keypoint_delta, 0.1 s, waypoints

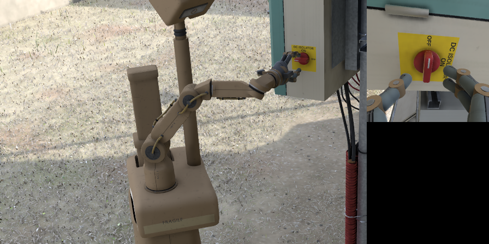R 318 640 1869, 68 -7 73, -15 -99 4, 39, tips 0 -27 122, 10 26 123, -10 26 123. Camera 1969, -4 40 92, 99 10 0

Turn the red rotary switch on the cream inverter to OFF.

R451505447501511499498490500t500495500i500505500m500505500
